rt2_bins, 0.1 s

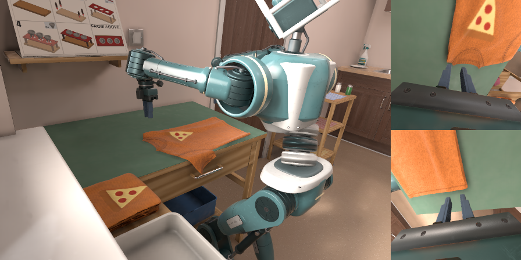R 525 -186 115, -15 0 -99, 99 0 -15, 22. L 524 249 114, -16 1 -99, -99 1 16, 22. Base. Camera -426 796 516, 69 -61 -39, -64 -77 7

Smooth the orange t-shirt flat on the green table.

0 122 128 128 128 125 128 204 123 128 128 128 125 128 203 128 128 128
